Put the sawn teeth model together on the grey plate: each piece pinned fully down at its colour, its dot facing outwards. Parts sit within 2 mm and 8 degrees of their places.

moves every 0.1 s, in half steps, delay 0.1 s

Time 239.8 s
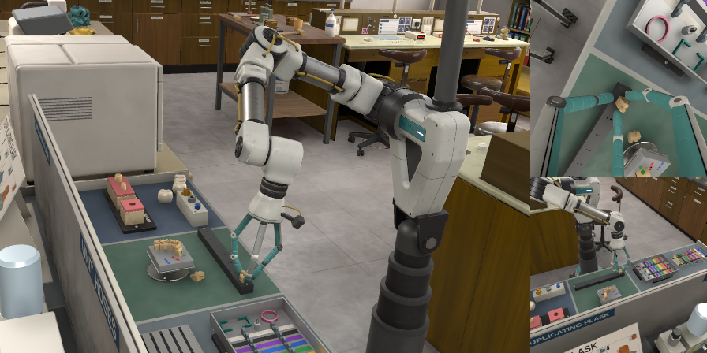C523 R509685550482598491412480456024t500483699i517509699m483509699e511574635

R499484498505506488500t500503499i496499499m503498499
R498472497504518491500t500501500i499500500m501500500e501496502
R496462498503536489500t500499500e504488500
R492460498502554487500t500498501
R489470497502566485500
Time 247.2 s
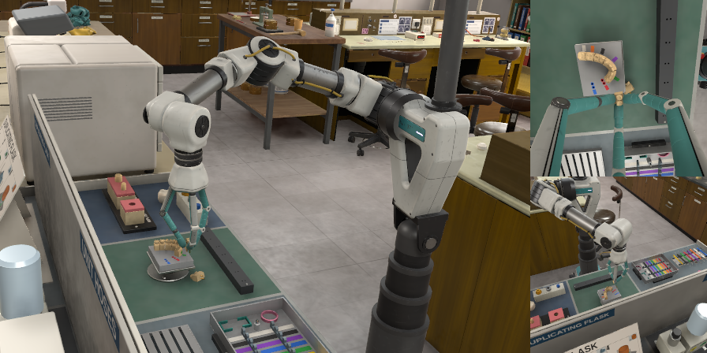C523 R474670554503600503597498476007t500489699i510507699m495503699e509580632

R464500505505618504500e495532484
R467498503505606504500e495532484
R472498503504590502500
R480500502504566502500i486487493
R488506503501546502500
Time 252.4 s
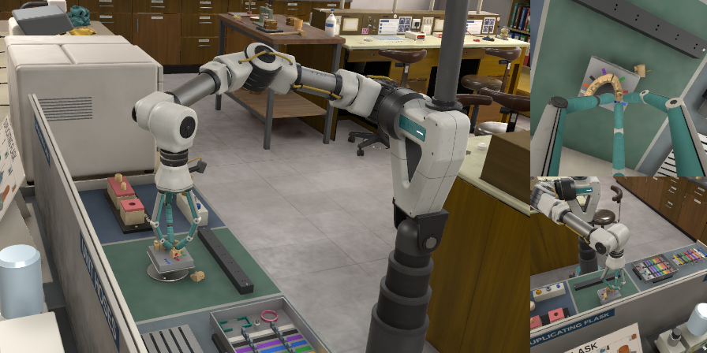C523 R466671556500600501532501405011t500486699i512507699m494504699e508584633

R511496503t500504500i496498500m504498500
R510500501t500504500i496498500
R507500500t500504500i496498500m501499500
R505502501t500504500i496498500
R504504500t500504500i495497500
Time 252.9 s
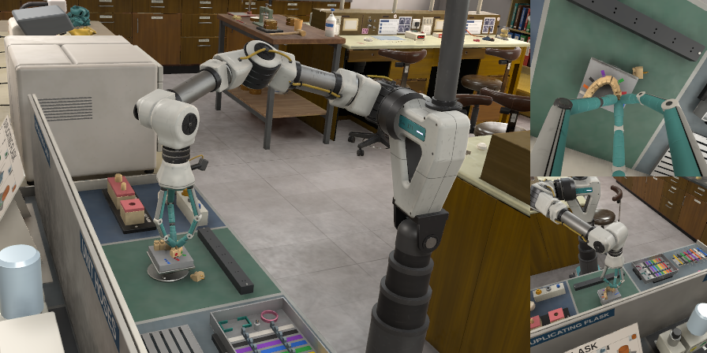C523 R467671557501600500533500406002t500491699i508505700m497502700e507583635

R504510500t500505500i495497500
R504516500t500505500
R504522500t500504498i494497497m506496498
R504528500500500500500t500508496i489494494m511493495
R506532499t500509496i487493494m512492495
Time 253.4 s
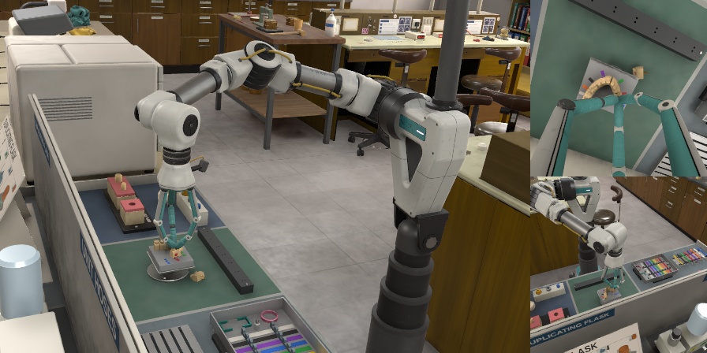C523 R467672557500600500533500406000t500493700i506503700m497502699e507583635

R506534499t500511496i486493494m513492495
R506536499t500513496i485493494m514492496
Rt500514495i483492493m515492495
Rt500515495i482491492m516491495
R508530498t500516494i480490491m517491494
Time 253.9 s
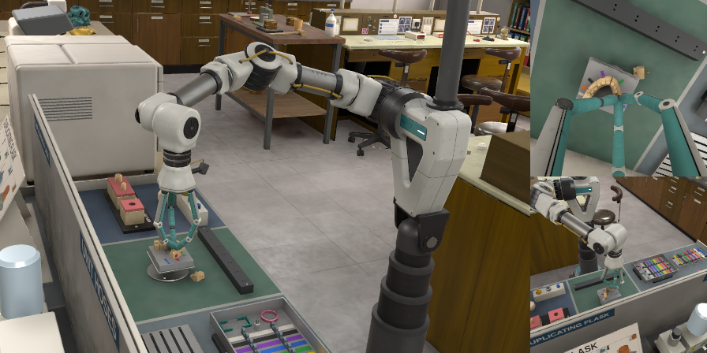C523 R467673557499600500533500405000t500492699i507502700m499500697e507584635

Rt500517493i479490490m517490493
Rt500518493i477489489m519490492
Rt500519493i476488489m520489492
R508524498t500521492i475488488m521488491
R507520500t500522492i474487487m523488490
R505512501t500523491i472486486m524487489
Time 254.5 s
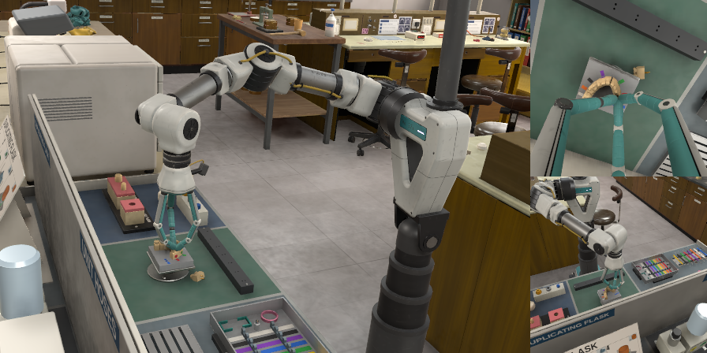C523 R467673557499600500533500405000t500492699i507502700m500500697e507585635

R505498501t500524490i471485485m525486488
R505484501
R507470500500492500500t500514494i481491490m514492493
R509458499500482500500t500497499i500501497m495503499
R512462500500464500500t500484501i512510500m481510502
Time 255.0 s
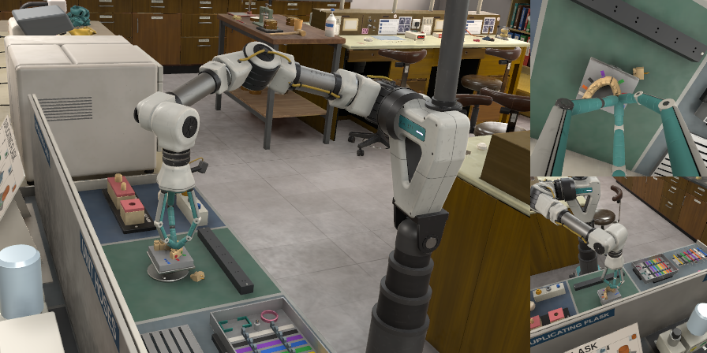C523 R467671557500600500535500406000t500493698i507501699m499501698e507584635

R516478500500446500500t500483501i514510500m481511502
R521492499500424500500
R525496499500406500500
R528498500500392500500
R530498499500384500500e496506509
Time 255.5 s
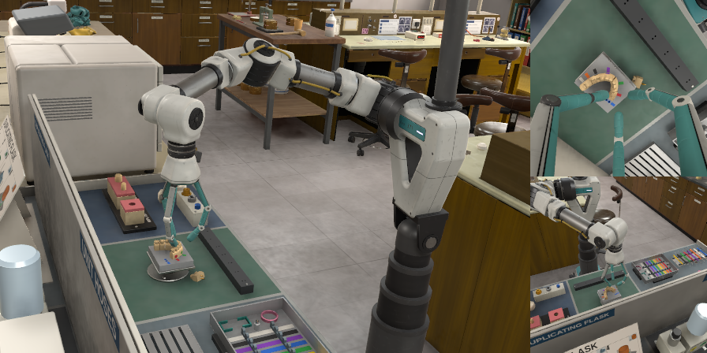C523 R470668557500600500572500431035t500476699i520512699m480512699e507582637

R530500499500382500500e497504506
R530498499500380500500
R530496499500380500500
R530498499500380500500
R530500496500382500500
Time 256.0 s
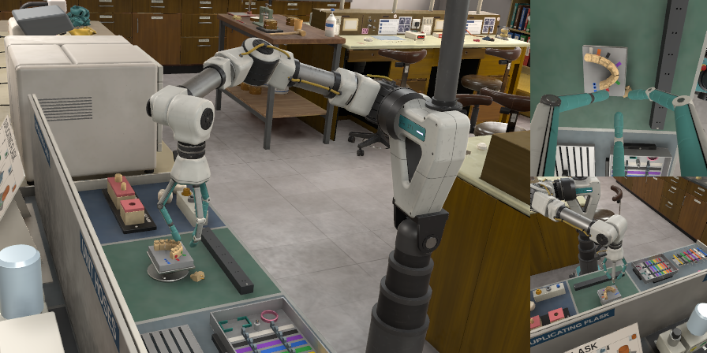C523 R475668557500600500600500505035t500476699i521512699m480512699e507582640

R528500497500386500500
R527506498500398500500
R521516499500412500500
R516536500500434500500
R512554500500456500500
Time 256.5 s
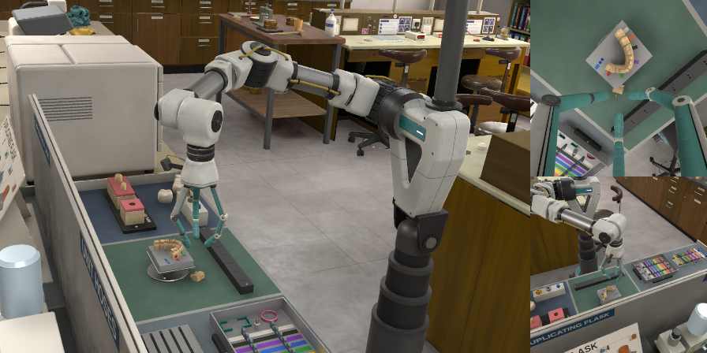C523 R480669557500600500572500570035t500476699i521512699m480512699e506584641

R509568499500476500500
R506570499
R504560500
R503542498
hold
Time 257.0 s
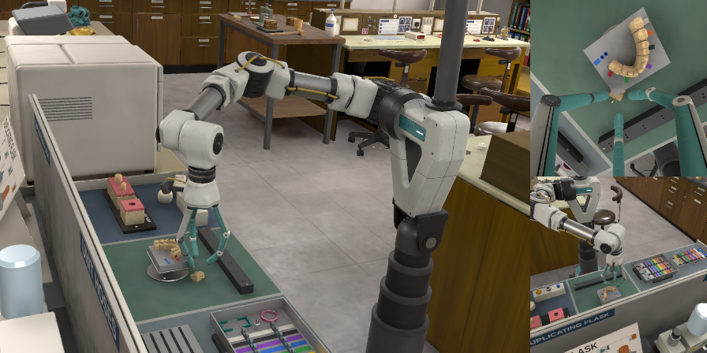C523 R481681557500600500561500580035t500476699i521512699m480512699e504591641

hold
R503502498
hold
hold
hold
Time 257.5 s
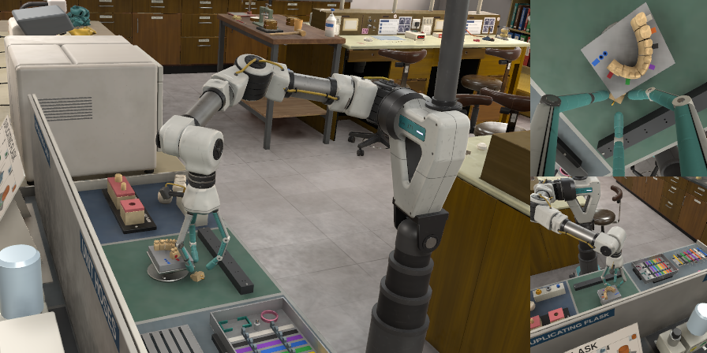C523 R481684557500600500561500580035t500476699i521512699m480512699e504593641

R502500499
R502506499
R502514499
R503522501500498500500
R503528501
R503528501e498516497
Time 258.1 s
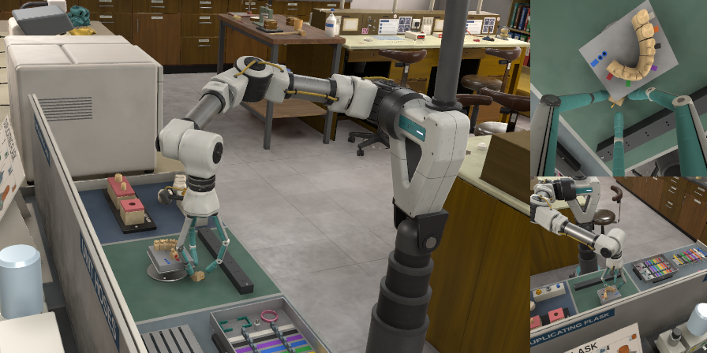C523 R481687557500600500560500580035t500476699i521512699m480512699e504594641

R502524499e500510496
R502516499
hold
R502502499
hold
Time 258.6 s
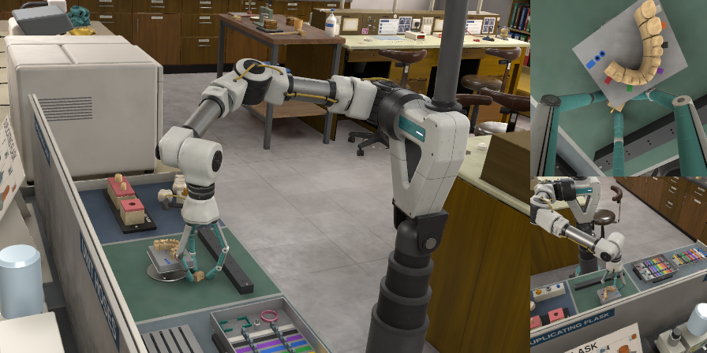C523 R481691557500600500560500580035t500476699i521512699m480512699e504595640

R503500498t500502500i499499500m502498500
Rt500508500i494496500m507496500
Rt500511500i491495500m510494500
Rt500511500i491495500m510494500
Rt500500499i497499499m504498498
Rt500502498i491496496m509495496
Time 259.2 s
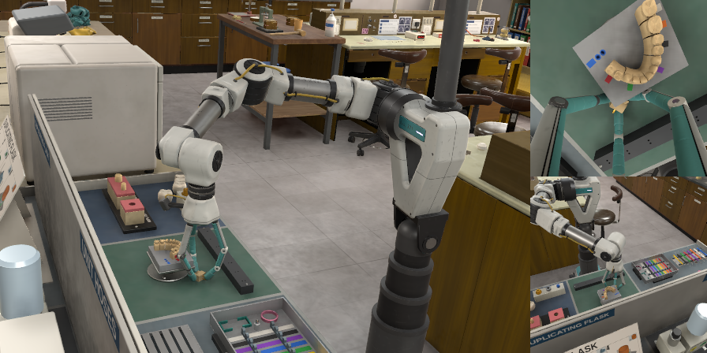C523 R481691557501600500560500580023t500485700i517509700m484509701e504595640

Rt500503497i489495495m512494494
Rt500505498i490496496m511496496
Ri490497497
hold
Rm510497497
Rt500504499
hold
R505498501
R511496503i489498497m511498497
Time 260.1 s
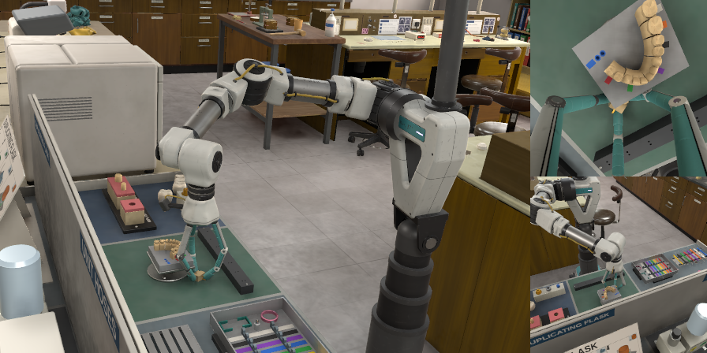C523 R481691557500600500560500580022t500484698i517508699m484508699e504596640

R516494507
R518494508
R517490506
R514486504
R510476501500504500500t500503500m512497497
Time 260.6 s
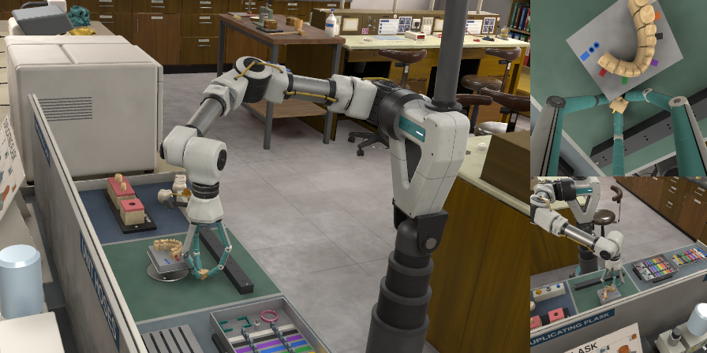C523 R483690558500600500560500580022t500484698i516509699m484509699e503594642

R509464504500512500500
R512458509500528500500t500502499m512497496
R519462517500546500500
R527472526500570500500
R535484535500592500500i489498497m512498497
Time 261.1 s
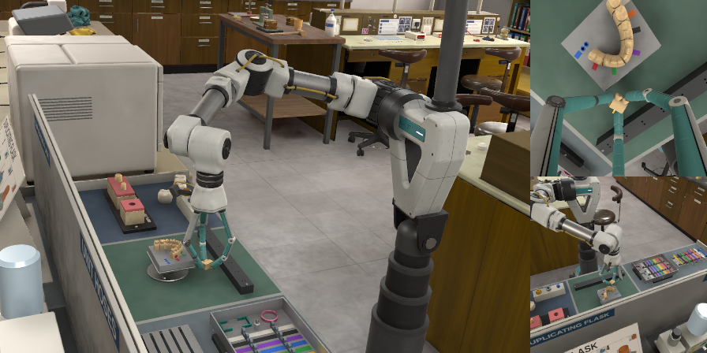C523 R486684560500600500572500569023t500484698i517509699m484509699e504590644

R541492541502610499500t500502500
R545496545502618499500e505464539
R543498542502614499500m512497496
R539498538502602499500
R532498530500582500500
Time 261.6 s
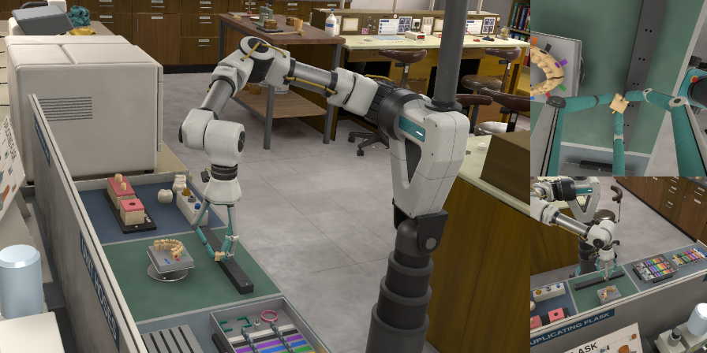C523 R493683568500600500600500503023t500484698i517509699m484509699e504583652

R522498522502560499500
R514502512500538500500m512498497
R510510506
R505514501i488499497
R504514500m512497496
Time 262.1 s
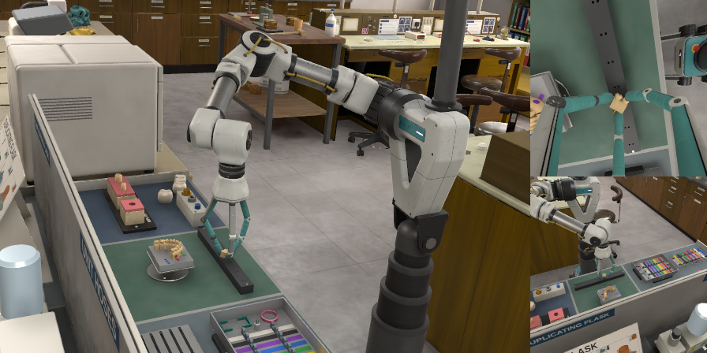C523 R496684572500600500595500469023t500484698i517509699m484509699e505580655

Rt500501500i494499498m506499498
R503504498t500499500i500499500m501500500
Ri501500500m499500500
Rt500498500i501500500m499501500
Rt500497500i502501500m498501500
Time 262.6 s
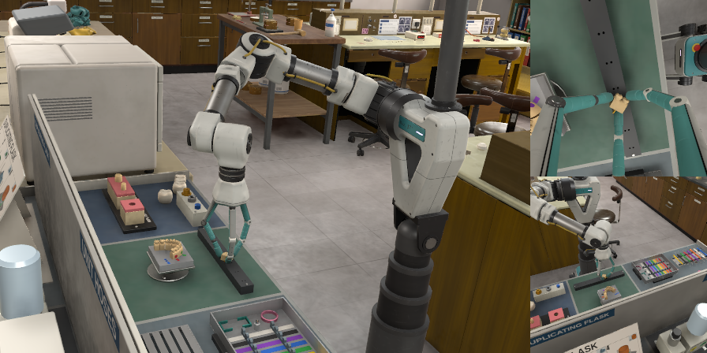C523 R497686572500600500595500469025t500483699i518510699m483510700e505581655

R502498499t500497500i502502500m498502500
Rt500497500i502502500m497502500
Ri500501500
Rm499501500
hold
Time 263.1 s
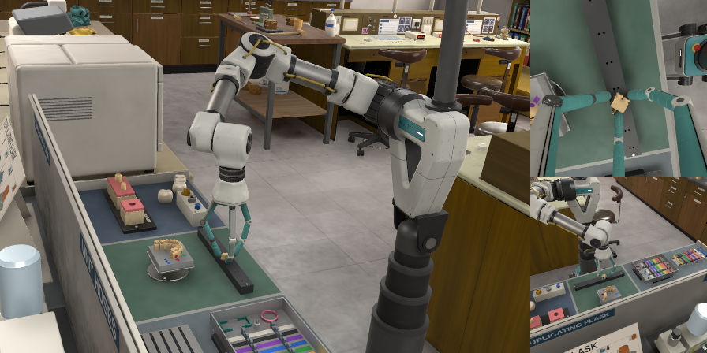C523 R497686572500600500595500469032t500479699i520512699m480512699e505581655

Ri500499500
hold
hold
hold
R503484501498494501500i500501500
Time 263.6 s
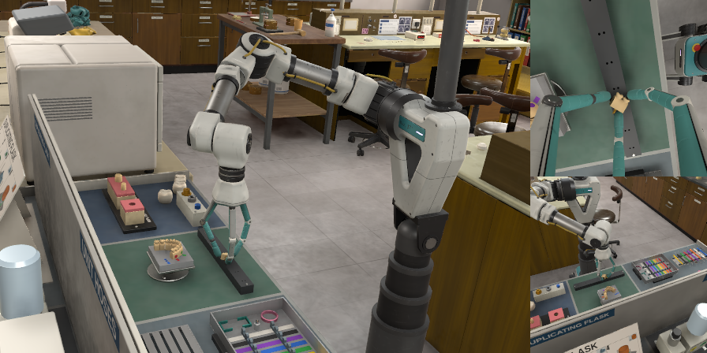C523 R497686572500600500595500469032t500479699i520511699m480512699e505581655

R504470502493488504500
R505458504485474506500t500498500i501501500m499500500
R507456508478460511500t500497501
R507466512470444516500
R509480515465432523500
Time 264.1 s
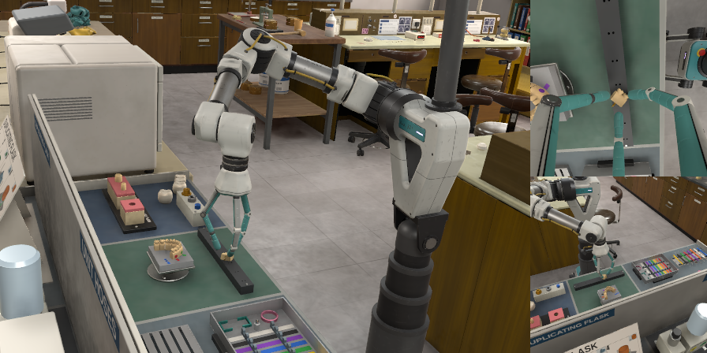C523 R497680572497600492599501483035t500477699i521512699m479512699e505579661

R509494520462422530500e509524620
R511498519461418537500
R511500519463418543500
R510502517463420547500
R510502517464422554500
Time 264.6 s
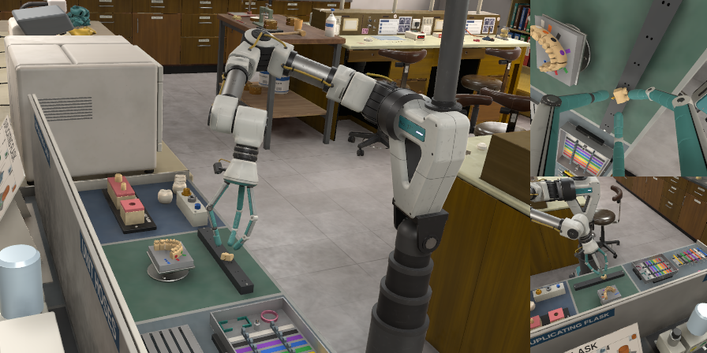C523 R497679574488592462591526533036t500476700i521512699m479512699e507583683

R510504517466426560500
R512504516468430563500e534548601
R512504516470436567500i500501500e536542592
R511504514474444562500
R511504510479454554500
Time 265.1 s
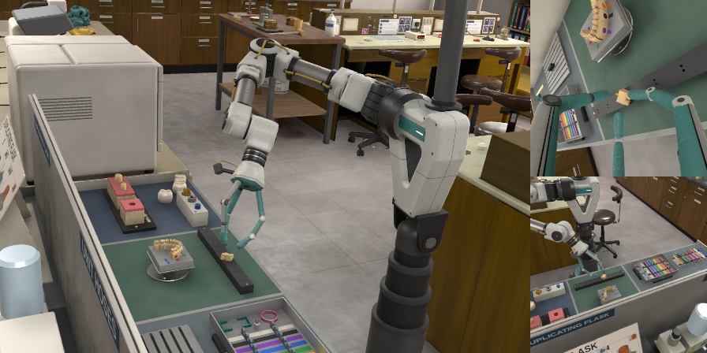C523 R498678576479572434548566558036t500476700i521512699m479512699e513592704

R509502507485468541500
R506502503491480528500
R505498501495490515500
hold
R503498498499498503500
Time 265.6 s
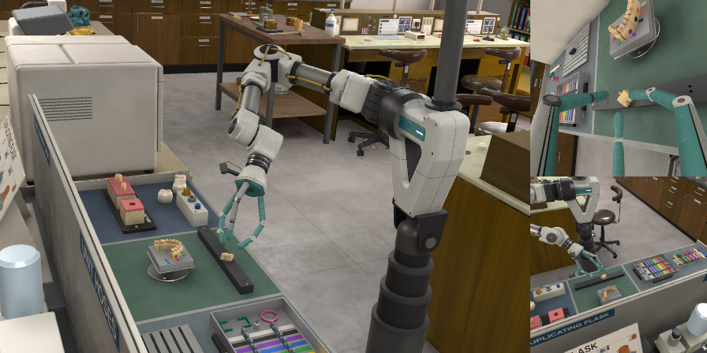C523 R499678576476561424519579558036t500476700i521513699m479512699e517598713

hold
hold
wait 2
R502502496
R500506493500502500500
R499512487500504500500
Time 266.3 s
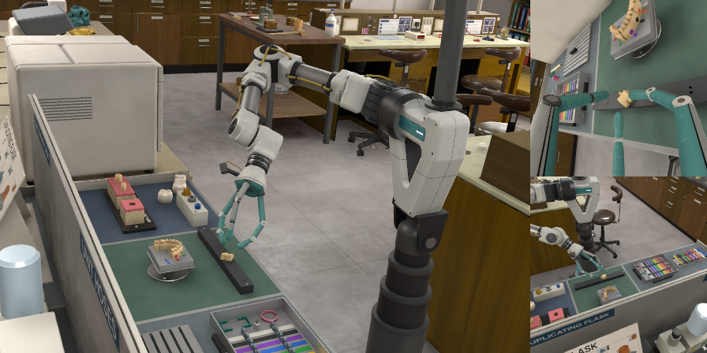C523 R499678576476560424518580558036t500476700i521513699m479512699e517599713

R499520482500506500500
R499524479500506500500
R498524478500506500500
R498520480
R498514485498504501500
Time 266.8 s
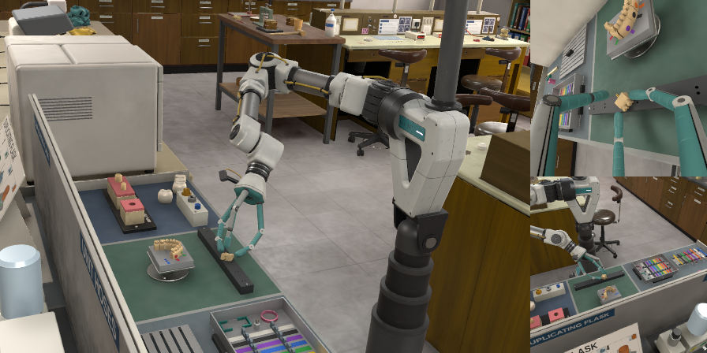C523 R498683573474560425520580557036t500476700i521513699m479512699e514604710

hold
hold
hold
Rt500503500i498499500m502499500
Rt500509500i494496500m507496500
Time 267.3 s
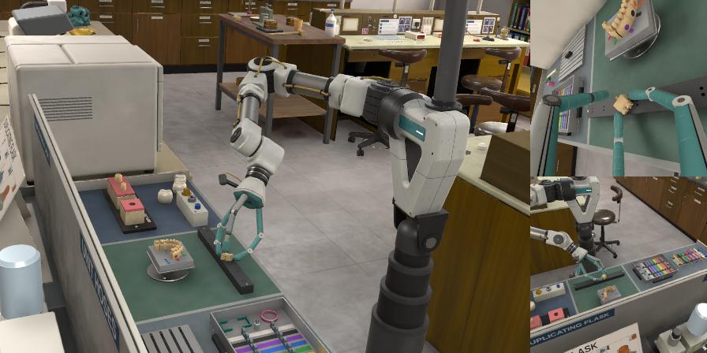C523 R497684572473560425521580556035t500476700i521512699m479512699e514607709

R503500498t500512500i490495500m510494500
Rt500512500i490495500m510494500
Rt500500499i497499499m503499499
Rt500501498i492497496m509498496
Rt500503497i489495495m512496494
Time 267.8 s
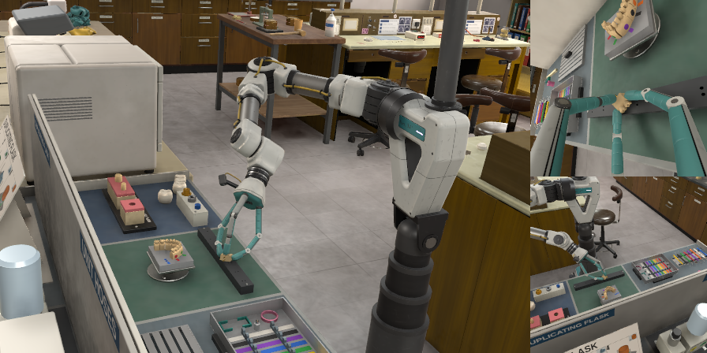C523 R497684572473560425521580556019t500489699i517508701m483507701e514607709

hold
hold
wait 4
R503500498
hold
hold
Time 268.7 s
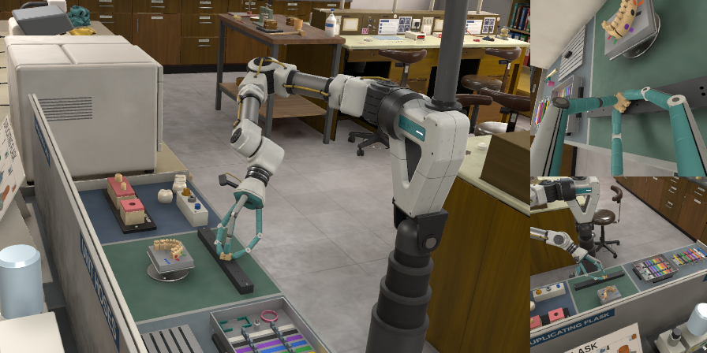C523 R497684572473560425521580556016t500491697i517505699m485505698e514607709

hold
R502490499
R503484498501500502500e501480502
R503476498504498507500e500474500
R507476496508494514500
R508480493515486529500
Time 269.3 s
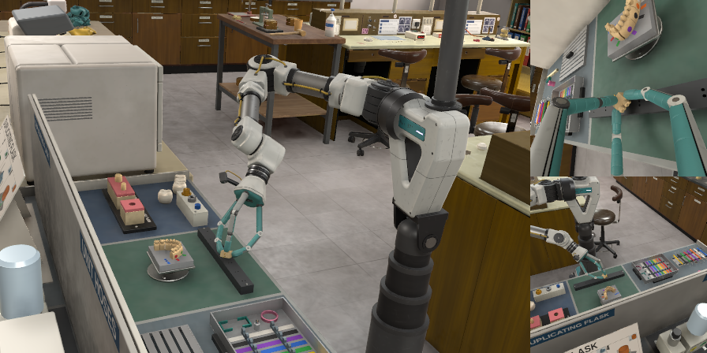C523 R497682572472560425519580557016t500491697i517505699m485505698e513605708

R510488489521476543500
R514494485530466559500
R517496481540458572500e475454438
R519496477548452581500e469438421
R519496477553448585500e471426403
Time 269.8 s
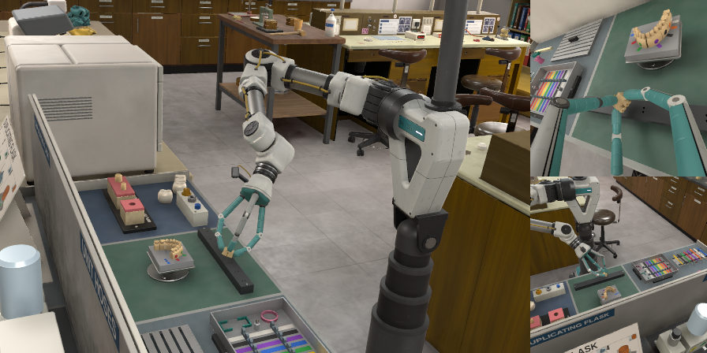C523 R499681570465562430480568570016t500491697i517505699m484505698e510600702

R521496476557446585500e476420389
R519496477559446584500e483414380
R519496477562446582500e491410363
R519498477566444580500e505404351
R519496477569444578500e519398340
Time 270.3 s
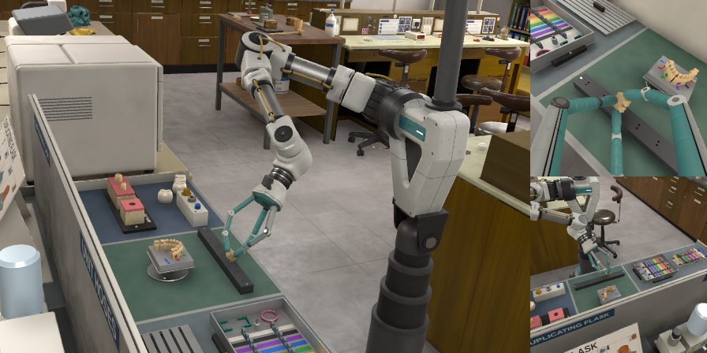C523 R501681566454564439431518570016t500491697i517505699m484505698e506584679

R519496477572444574500e537396331
R519496477574446570500
R519498477576446569500
R517498478578446565500e584414332
R517498478578448561500e597424338
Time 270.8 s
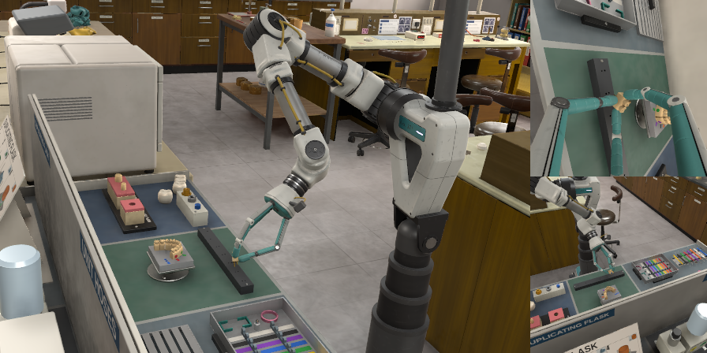C523 R504681562441565451420446525016t500491697i517505699m484505698e513565645

R515498482570454552500e599438360
R514498485562460542500e576464397
R510498489546470531500e544484441
R508498493533480520500e518500471
R504504495
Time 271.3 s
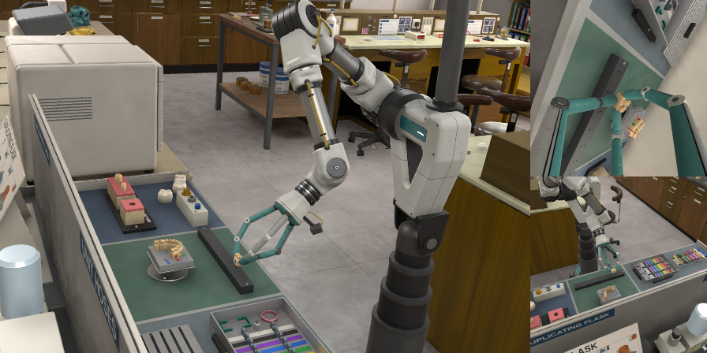C523 R506681559433564461441423475016t500491697i517505699m485505698e529554619

R503506498
R503506498
hold
hold
hold
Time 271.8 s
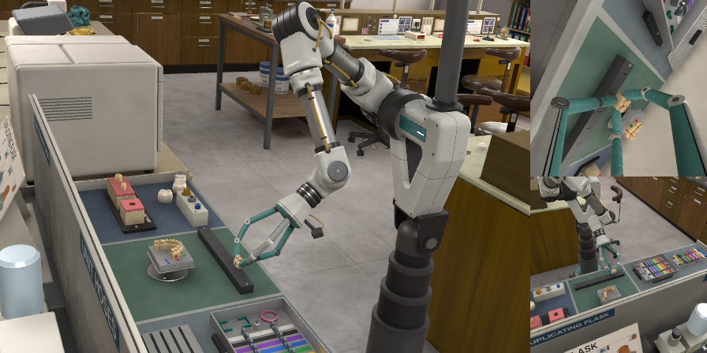C523 R506682559433564463444423469016t500491697i517505699m485505698e529555617

R502500499
hold
R499500498
hold
R500500500
R502502499
R502504499
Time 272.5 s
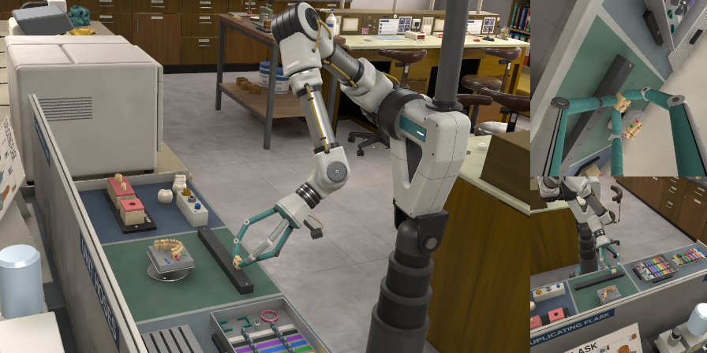C523 R505682559433564462444423469016t500491697i517505699m485505698e529555617

R502506499
R502506499
R502506499
hold
hold
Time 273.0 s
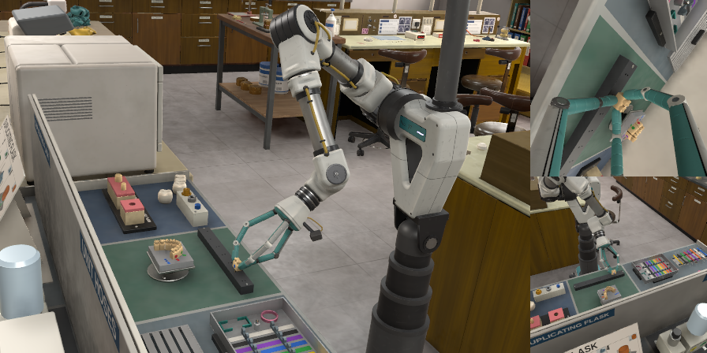C523 R505684559433564463444423469016t500491697i517505699m485505698e528557617

hold
hold
R503498498502500496500
R502498499507500491500
R499500498513500483500
R498500497516498476500
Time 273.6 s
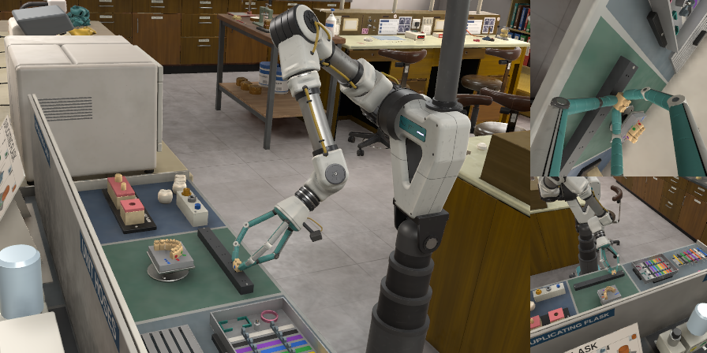C523 R505684559434565463443424469016t500491697i517505699m485505698e528556617

R497500495515498475500
R499498494513498478500
R500496496509500483500t500496501i492500498m507500499
R500496496509500483500t500489502i499504499m500504500e490494529
R498494497511500479500t500485503i503507501m495507501e471504550
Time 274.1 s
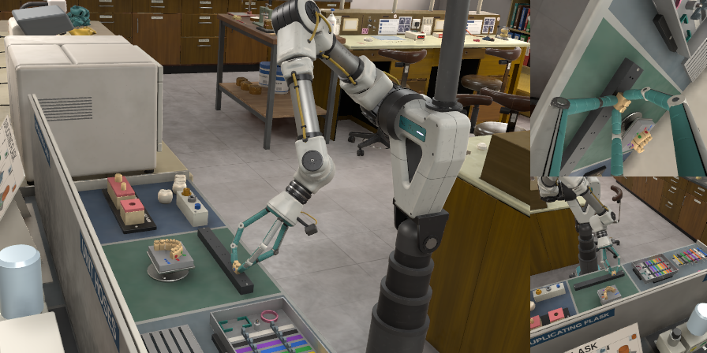C523 R505685559444577470433437461016t500491697i517505699m484505698e529551623

R495492496517500469500t500485503i504506501m495507501e453520570
R494492494522500459500t500485503i504504501m495505501e428548591
R491492493526500450500t500486503i502501500m498502500e412580599
R490488492526500450500t500499500m499500500e417590584
R491488493524498453500
